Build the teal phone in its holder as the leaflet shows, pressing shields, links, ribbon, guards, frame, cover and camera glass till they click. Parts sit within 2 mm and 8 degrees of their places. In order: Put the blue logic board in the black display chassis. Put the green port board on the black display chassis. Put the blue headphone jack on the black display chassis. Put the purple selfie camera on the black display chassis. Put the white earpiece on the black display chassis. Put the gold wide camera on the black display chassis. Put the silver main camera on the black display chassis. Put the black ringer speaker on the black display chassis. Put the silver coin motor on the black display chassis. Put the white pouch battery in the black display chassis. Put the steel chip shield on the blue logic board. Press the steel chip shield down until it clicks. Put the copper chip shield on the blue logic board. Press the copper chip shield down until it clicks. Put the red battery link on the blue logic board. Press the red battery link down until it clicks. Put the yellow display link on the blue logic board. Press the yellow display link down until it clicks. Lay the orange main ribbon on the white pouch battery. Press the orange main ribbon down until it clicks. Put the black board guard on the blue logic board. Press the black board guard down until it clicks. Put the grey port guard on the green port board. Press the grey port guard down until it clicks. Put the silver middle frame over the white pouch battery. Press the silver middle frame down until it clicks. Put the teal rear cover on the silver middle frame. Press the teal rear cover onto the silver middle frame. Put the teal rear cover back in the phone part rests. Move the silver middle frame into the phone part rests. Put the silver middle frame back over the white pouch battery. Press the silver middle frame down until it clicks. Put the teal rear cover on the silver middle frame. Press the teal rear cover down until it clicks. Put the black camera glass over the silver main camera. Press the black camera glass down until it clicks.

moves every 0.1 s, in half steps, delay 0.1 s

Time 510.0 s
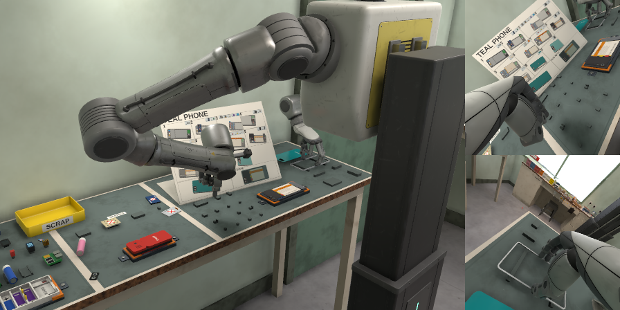C521 R581665666501600499564498423056t513515634i526587635m507589635r489544566e608558644 L490648549500600500526500403000t523452587i519448635m506453580r489457572e441570461

R503474495500504500500t501510499i499494500r500501497
R506472492500508500500
R510478486500516500500t501510499r500501497
R517486480500526500500
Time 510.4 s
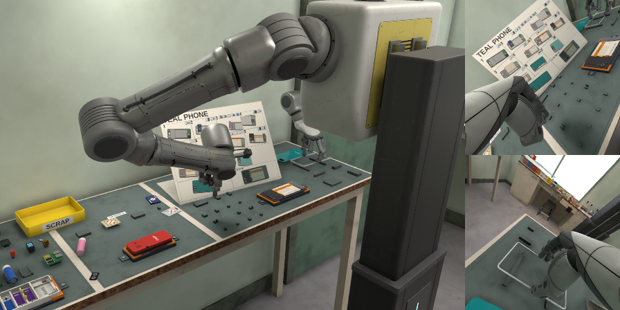C521 R582660664501600499559499419056t513515634i526586635m507589635r489545563e612554646 L490648549500600500526500403000t523452587i519448635m506453580r489457572e441570461

R523494472500534500500
R525496472500536500500t501510499r500501499
R517496480500524500500
hold
